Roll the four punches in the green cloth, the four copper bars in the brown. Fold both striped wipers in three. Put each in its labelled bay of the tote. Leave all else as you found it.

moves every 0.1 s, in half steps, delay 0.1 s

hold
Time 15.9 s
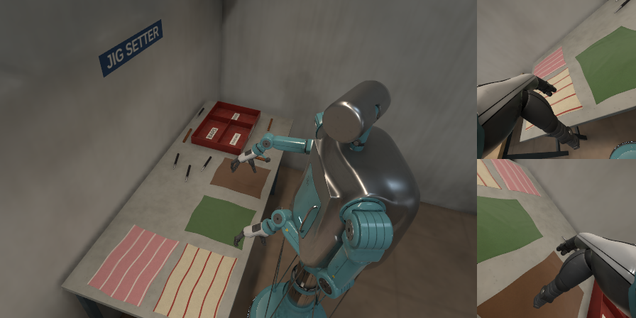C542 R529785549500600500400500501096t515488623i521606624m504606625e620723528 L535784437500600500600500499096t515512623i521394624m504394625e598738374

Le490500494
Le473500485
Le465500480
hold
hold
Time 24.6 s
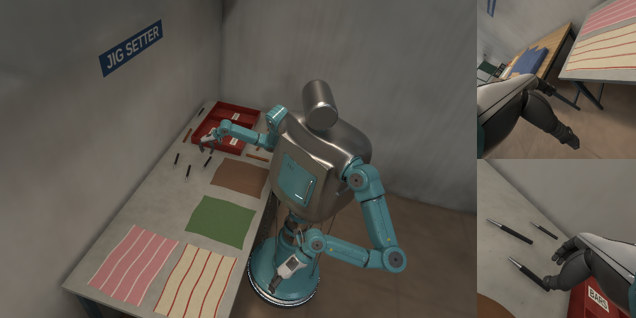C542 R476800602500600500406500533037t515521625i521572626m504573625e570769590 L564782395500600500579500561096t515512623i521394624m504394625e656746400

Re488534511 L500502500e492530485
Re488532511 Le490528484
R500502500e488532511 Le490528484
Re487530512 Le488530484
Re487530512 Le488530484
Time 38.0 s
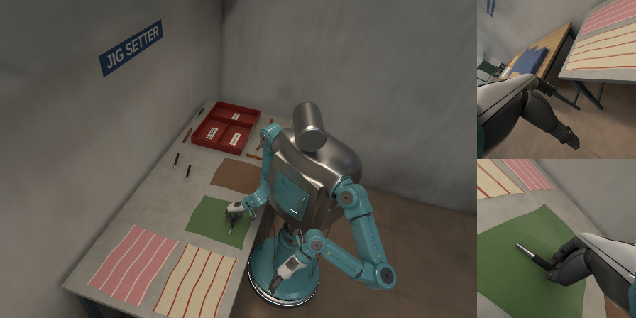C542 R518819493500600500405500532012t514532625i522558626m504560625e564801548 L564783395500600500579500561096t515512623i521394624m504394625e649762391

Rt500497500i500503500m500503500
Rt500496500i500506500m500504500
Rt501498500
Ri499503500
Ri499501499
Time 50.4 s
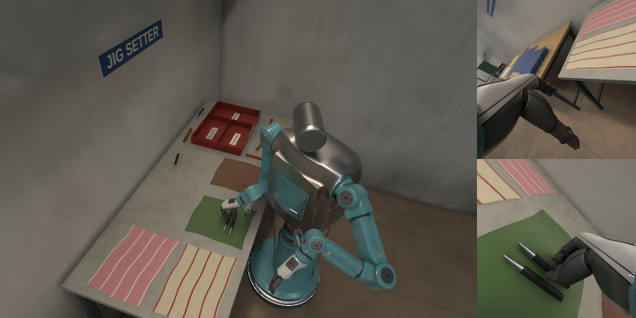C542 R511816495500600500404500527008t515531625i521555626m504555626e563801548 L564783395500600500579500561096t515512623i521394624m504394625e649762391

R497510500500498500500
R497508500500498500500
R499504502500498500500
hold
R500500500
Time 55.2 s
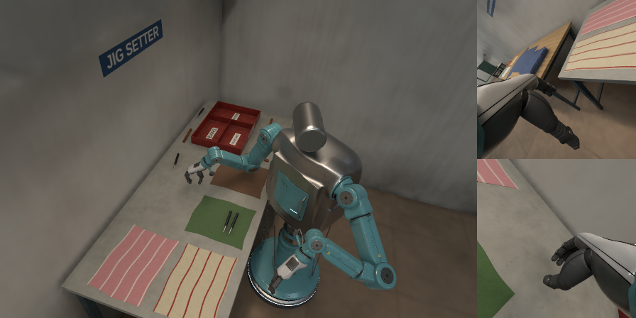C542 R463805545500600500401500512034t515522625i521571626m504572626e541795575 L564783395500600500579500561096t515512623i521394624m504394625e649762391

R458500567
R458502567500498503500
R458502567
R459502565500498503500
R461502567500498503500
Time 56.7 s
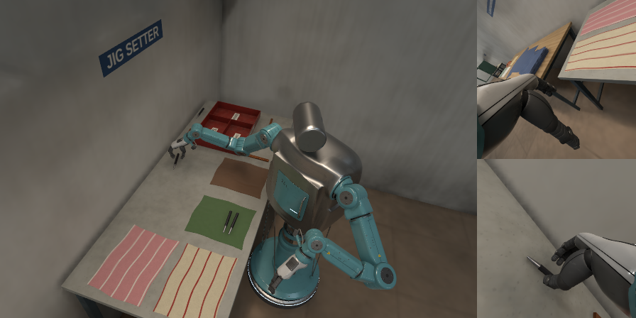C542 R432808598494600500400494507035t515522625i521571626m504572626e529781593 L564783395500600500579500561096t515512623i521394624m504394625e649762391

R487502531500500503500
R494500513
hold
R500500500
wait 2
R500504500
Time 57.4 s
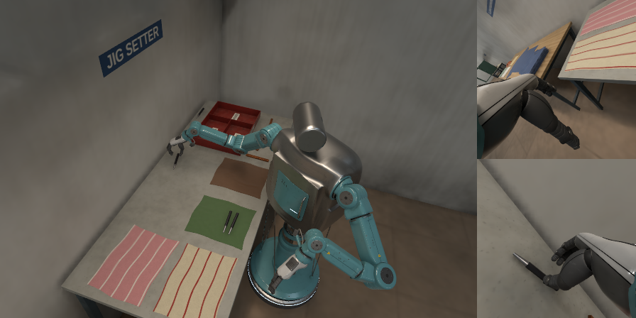C542 R429809604493600500400493506035t515522625i521571626m504572626e526778594 L564783395500600500579500561096t515512623i521394624m504394625e649762391

R499510502500500497500
R497520503
R496530505500498494500
R496536505501498493500
R496538505501500493500
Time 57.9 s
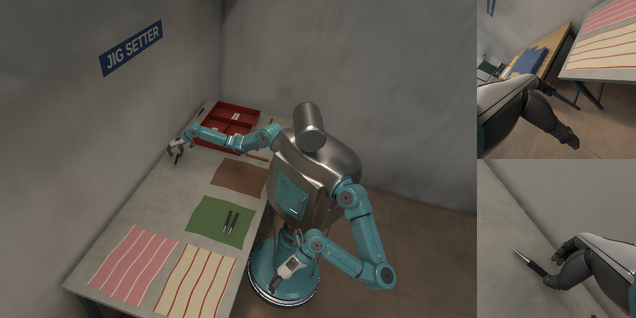C542 R429813604495600500400495506035t515522625i521571626m504572626e526778594 L564783395500600500579500561096t515512623i521394624m504394625e649762391

R497532503500500494500
R497522503500500494500
R499510502
R500504500
R500502500
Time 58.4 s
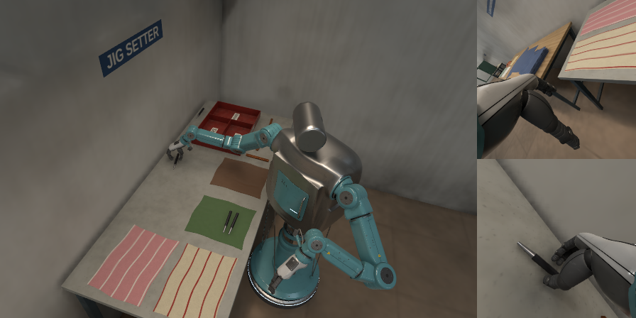C542 R429819605500600500400500506035t515522625i521571626m504572626e523777593 L564783395500600500579500561096t515512623i521394624m504394625e649762391

hold
hold
Rt500505500i500496500m500496500
Rt500507500i500494500m500494500
Ri500494500m500494500
Rt500506500i500494500m500494500
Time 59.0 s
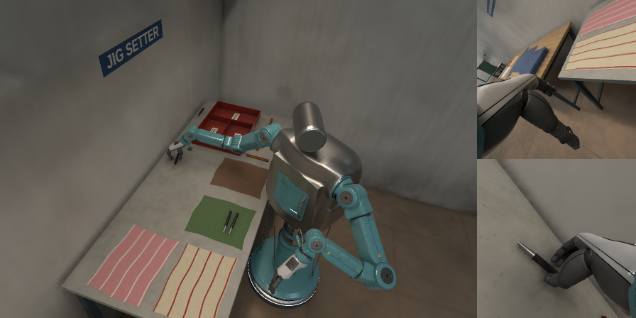C542 R429820605500600500400500506026t515527625i521567626m504567626e523777593 L564783395500600500579500561096t515512623i521394624m504394625e649762391

Rt500505500i500494500m500494500
Rt500506500i500494500m500494500
Rt500501499i500494499m500494499
Ri500494499m500494499
Rt500503499i500499499m500499499
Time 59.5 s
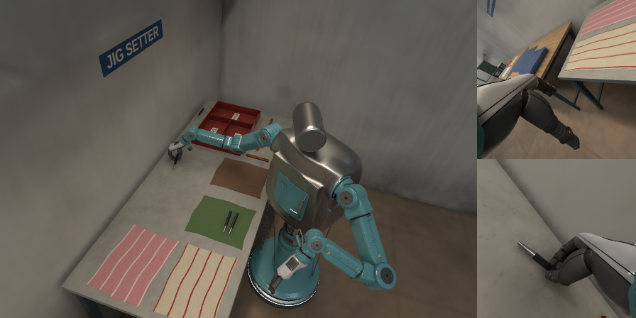C542 R429820605500600500400500506012t515532625i521559625m504559626e523777593 L564783395500600500579500561096t515512623i521394624m504394625e649762391

Rt501512497i500496499m500499499
Rt501520494i500492497m500497498
Rt502522493i499488496m500494498
Rt502519493i499487495m500493497
hold
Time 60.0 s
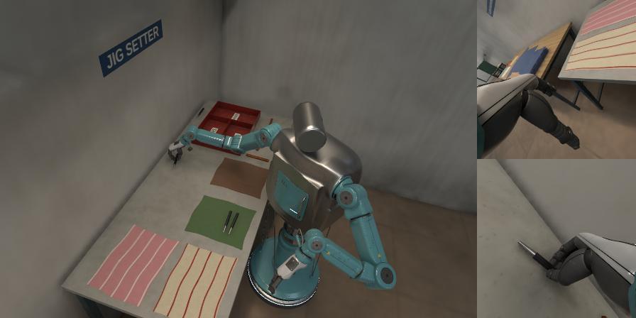C542 R429820605500600500400500506009t515535624i521558625m504559625e523777593 L564783395500600500579500561096t515512623i521394624m504394625e649762391

hold
R503490497
R506476490500502500500
R511456478499504502500
R515442465499504502500
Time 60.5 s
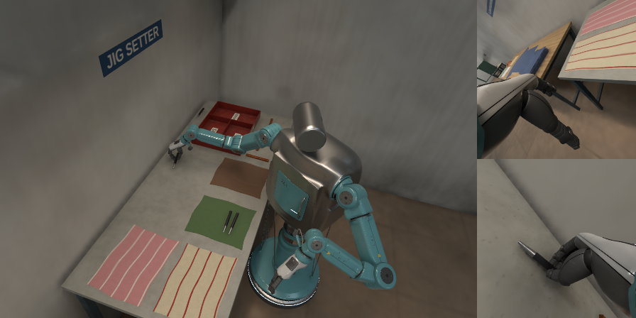C542 R429817604500600500400500507009t515535624i521558625m504559625e524777593 L564783395500600500579500561096t515512623i521394624m504394625e649762391

R523450449500504500500
R531468437500504500500
R535484430498504499500
R536490428498504499500
R536492428500504500500
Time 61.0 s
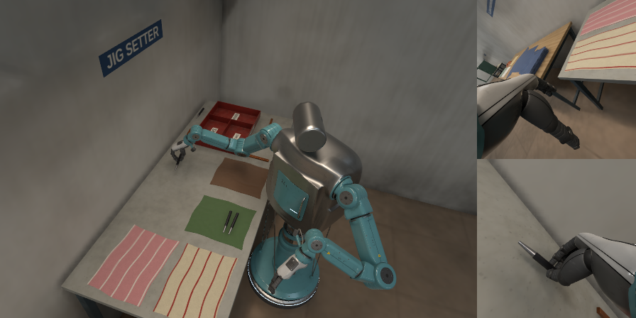C542 R436808591499600500401499510009t515535624i521558625m504559625e529781592 L564783395500600500579500561096t515512623i521394624m504394625e649762391

R537494426500504500500
R539494428498504499500
R539494428
R539496428500502500500
R539496428500502500500
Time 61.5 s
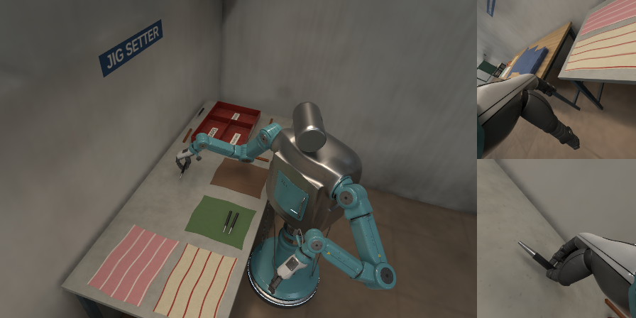C542 R447806570499600500401499514009t515535624i521558625m504559625e534787586 L564783395500600500579500561096t515512623i521394624m504394625e649762391

R540496429498504499500
R539496431
R542498430500502500500
R542500430500502500500
R543498432
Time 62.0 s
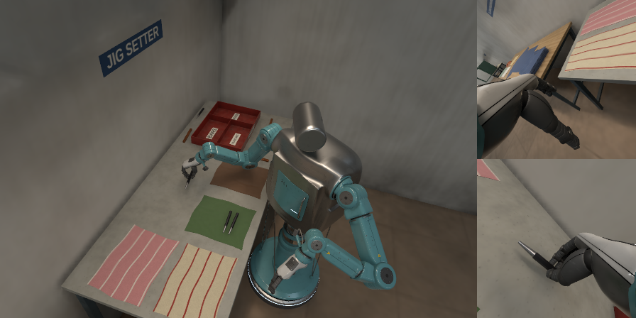C542 R457805552499600500401499517009t515535624i521558625m504559625e538792579 L564783395500600500579500561096t515512623i521394624m504394625e649762391

R543498432500504497500e505512473
R546498432
R548500433500504500500
R548502433
R546500434498502499500
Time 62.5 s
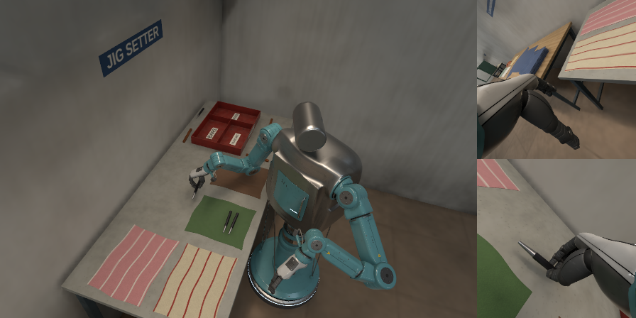C542 R469805534499600500402499520009t515535624i521558625m504559625e540796571 L564783395500600500579500561096t515512623i521394624m504394625e649762391

R546500434498502499500
R548502433500502500500
R549504434500502500500
R549504434500504500500
R551504438t501518494m501493497e511506460
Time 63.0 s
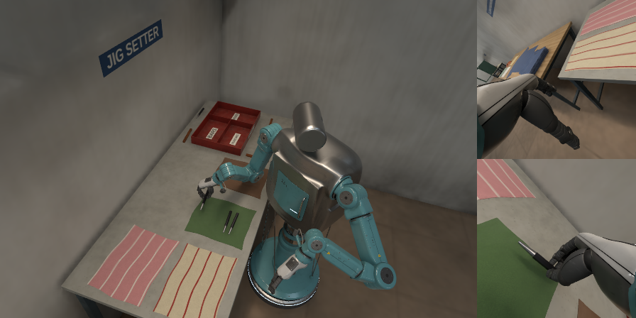C542 R482806517499600500402499522009t515535624i521558625m504559625e544799560 L564783395500600500579500561096t515512623i521394624m504394625e649762391

R552504440500502497500e514506462
R557506444498502499500e522504463
R560508446498504499500e534504461
R566510451e548504463
R568510458500504500500e556504466
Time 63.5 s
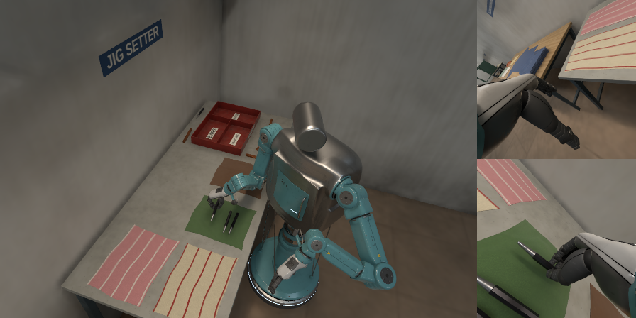C542 R497808502500600500403500525009t515535624i521558625m505559625e549800550 L564783395500600500579500561096t515512623i521394624m504394625e649762391

R570518465500504500500
R567526471501504498500e544500496
R551524478e530498502
R532516488498502499500e519500503
R515508495
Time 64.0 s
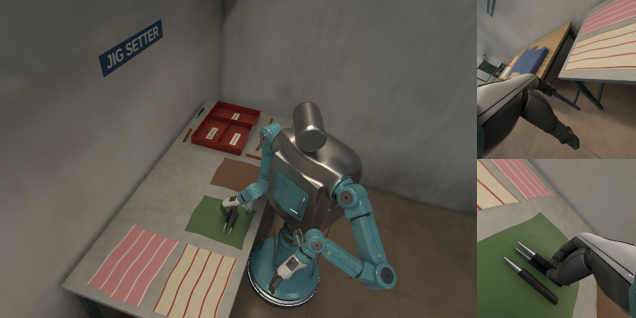C542 R512813495500600500404500527009t515535624i521558625m505559625e561800546 L564783395500600500579500561096t515512623i521394624m504394625e649762391

hold
hold
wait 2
R500500500
R502504501502502501500
R503506500
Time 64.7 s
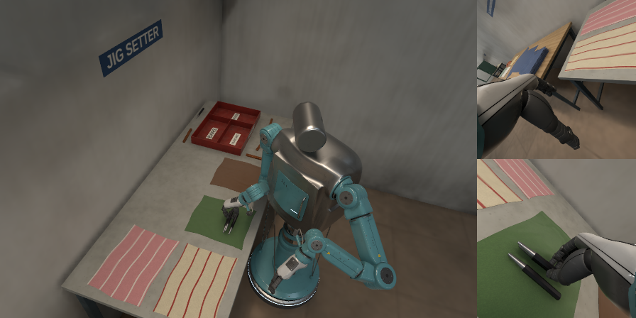C542 R514813494500600500404500528009t515535624i521558625m505559625e563801546 L564783395500600500579500561096t515512623i521394624m504394625e649762391

R504508498
R504508498500502500500
R503508500
R503506500
hold
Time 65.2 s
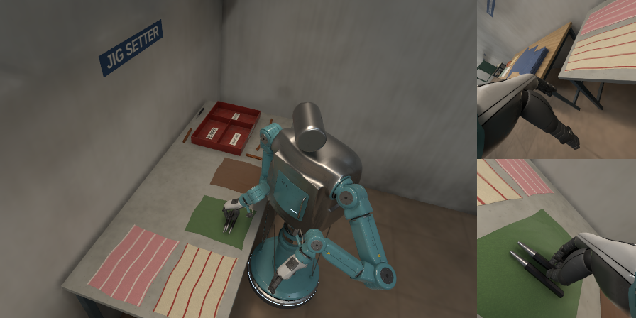C542 R514816494500600500405499530009t515535624i521558625m505559625e564801546 L564783395500600500579500561096t515512623i521394624m504394625e649762391

hold
hold
R500500500t501509497i499493497m500496498
Rt500499500i500499500m500499500
Ri500501500m500501500
Rt500499500i500502500m500502500
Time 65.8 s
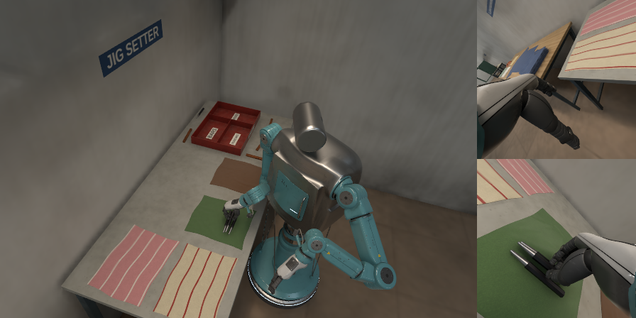C542 R515816494500600500404499530011t515533624i521559626m504559625e564801547 L564783395500600500579500561096t515512623i521394624m504394625e649762391

Rt500499500i500502500m500503500
Rt500497500i500504500m500503500
hold
hold
Rm500501500
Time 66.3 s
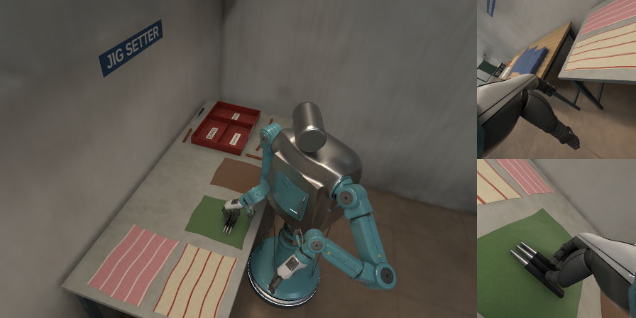C542 R515816494500600500404499530017t515531624i521562625m504562625e564801547 L564783395500600500579500561096t515512623i521394624m504394625e649762391

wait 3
R498492499500496500500
R494484500500492500500t500499500i500501500m500501500
R481468507500486500500
R464458517498484499500t500498500i500502500m500502500
R445462529498488499500
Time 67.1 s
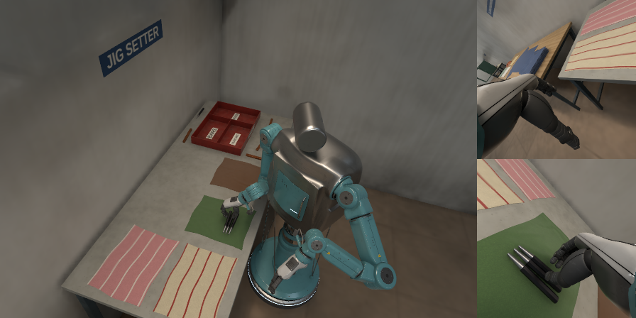C542 R512811495500600500403500523019t515530624i521564625m504564625e562801547 L564783395500600500579500561096t515512623i521394624m504394625e649762391

R433474540i500502500
R427480548t500499500
R428482552502500501500m500501500
R432482554
R436482558t500499500
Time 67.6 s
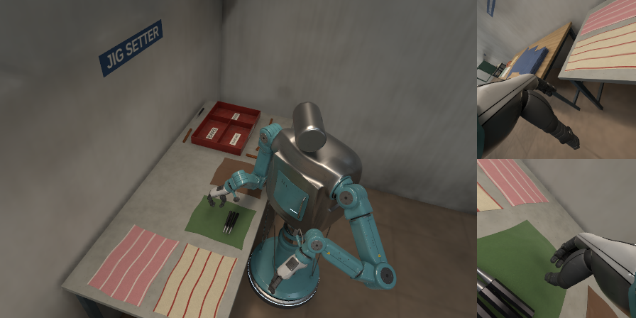C542 R495805506500600500402500519023t515528624i521566625m504566625e551801550 L564783395500600500579500561096t515512623i521394624m504394625e649762391

R439484564500502503500
R442484566500502506500t500499500i500501500m500501500
R447484568502502507500
R448486569502502507500t500499500e478490544
R450488570503504505500e482490545
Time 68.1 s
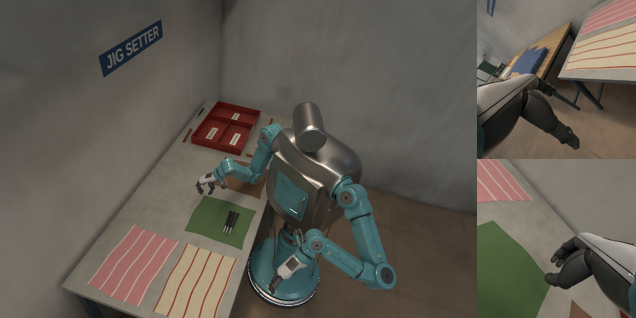C542 R479800523497600500402497520025t515527624i521567625m504567625e544799557 L564783395500600500579500561096t515512623i521394624m504394625e649762391

R451488574502504507500e486490544
R453488576500504506500e491490540
R453488573500504506500t500499500i500501500m500501500
R453490573502502507500
R454492574503502505500
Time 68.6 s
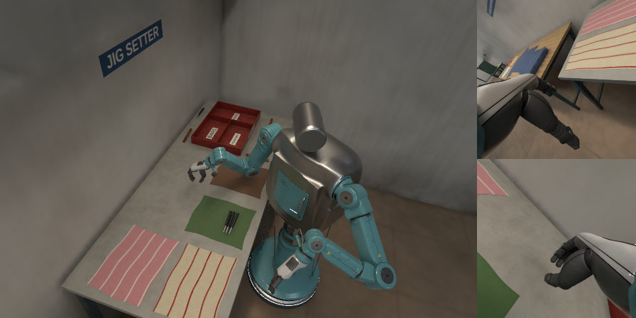C542 R466797542492600501403492523026t515526624i521567625m504568625e540796568 L564783395500600500579500561096t515512623i521394624m504394625e649762391

R451492574503502505500
R451492574500502506500
R451492574500504506500
R453494576502504504500
R454494574502502504500
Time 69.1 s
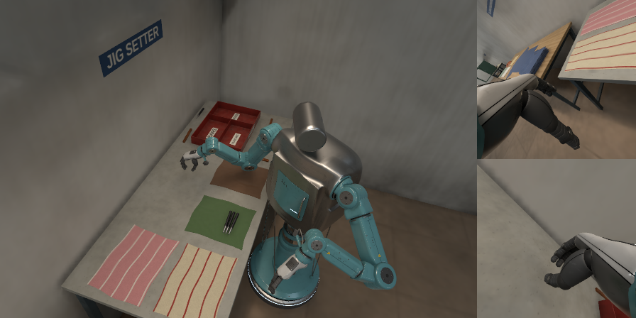C542 R453795561488599503404488525027t515526624i521568625m504568625e537793576 L564783395500600500579500561096t515512623i521394624m504394625e649762391

R456494575502502504500
R456494575502502504500
R457494577502502507500
R456494578e487478531
R459496578502502504500t500499500i500501500m500501500e484476531
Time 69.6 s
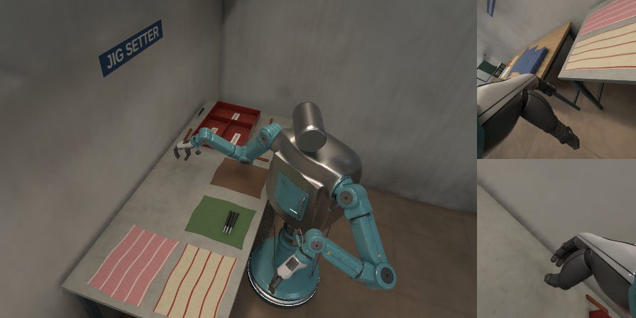C542 R441794581485599504405484526027t515526624i521568625m504568625e533789583 L564783395500600500579500561096t515512623i521394624m504394625e649762391

R459494578502504504500
R459496578502504504500
R459496578502502504500
R461498575502502504500
R471498557502502504500
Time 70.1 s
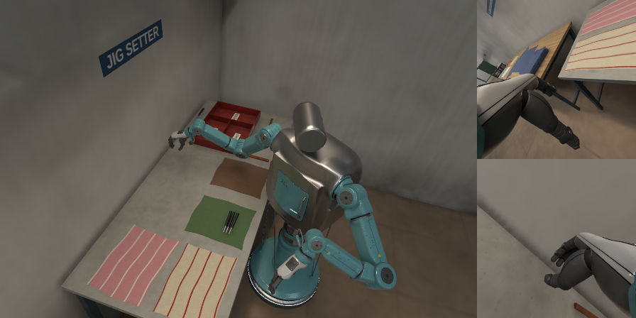C542 R430793602482598505406482528029t515525624i521569625m504569626e528782590 L564783395500600500579500561096t515512623i521394624m504394625e649762391

R483500535
R493500518
hold
hold
hold
B499499500
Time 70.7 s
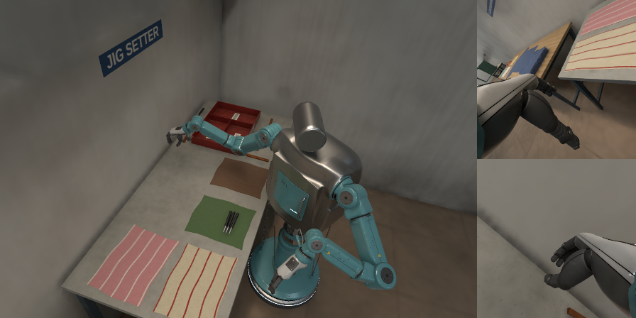C542 R427793609481598506406480529029t515525624i521569625m504569626e525779592 L564783395500600500579500561096t515512623i521394624m504394625e649762391

B494496500
B487491500
B481487500
B475482500
B469478500
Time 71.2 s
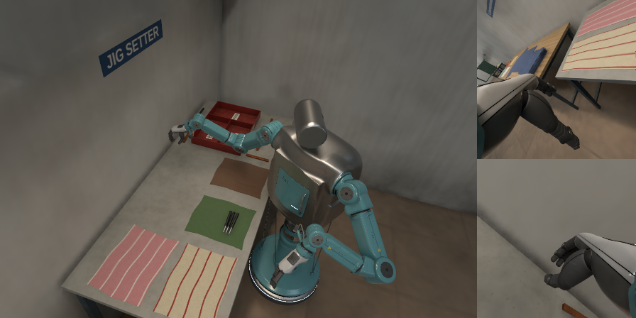C542 R429793616481598506406480529029t515525624i521569625m504569626e527779598 L567783402500600500579500561096t515512623i521394624m504394625e651762397

B463474500
B458471500
B454468500
B451466500
B448464500
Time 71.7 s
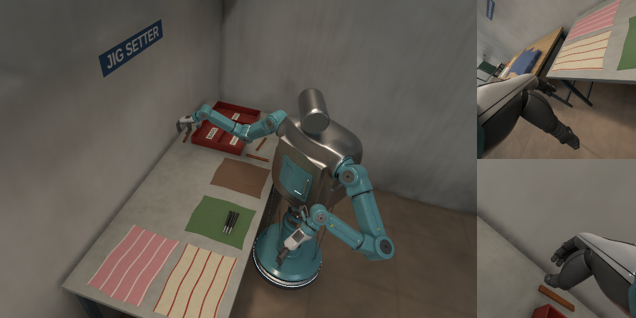C542 R438793642481598506406480529029t515525624i521569625m504569626e535779622 L575783428500600500579500561096t515512623i521394624m504394625e659762421

B446462500
B444460500
B442459500
B442460500
B443460500
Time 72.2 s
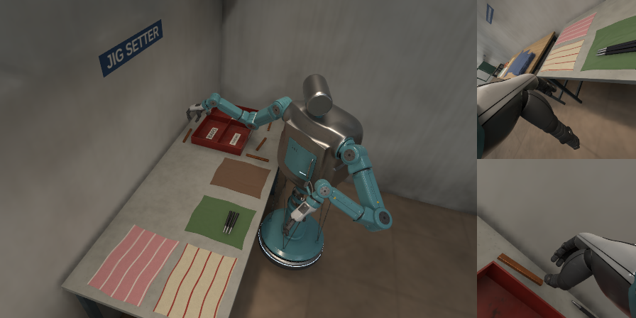C542 R449793677481598506406480529029t515525624i521569625m504569626e546779657 L587783464500600500579500561096t515512623i521394624m504394625e670762456

B444461500
B446462500
B449464500
B453467500
B457470500
